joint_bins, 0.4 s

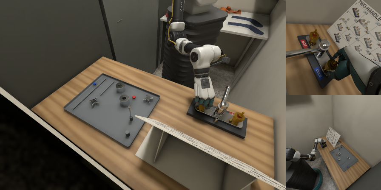R joints 20 11 89 5 -72 21, 553 -315 77, 4 11 -99, 95 -32 0, 29, tips 12 16 125, 18 74 125, 6 44 70, -10 40 63, -22 40 57. Torso joints 448. Base. Camera 804 -705 589, -61 20 -76, 36 93 -4

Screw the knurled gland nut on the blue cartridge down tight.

128 128 128 128 128 128 29 120 138 128 136 118 127 128 128 128 128 128 128 128 128 128 128 128 128 128
